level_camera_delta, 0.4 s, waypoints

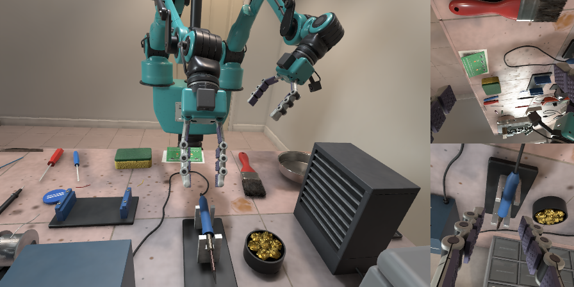R -1 235 354, 8 81 -58, 99 0 14, 46. L 138 172 600, -55 81 -19, 32 0 -95, 116. Camera 1109, 4 42 91, 100 -9 0

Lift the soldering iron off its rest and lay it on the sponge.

R512538447 L500501499
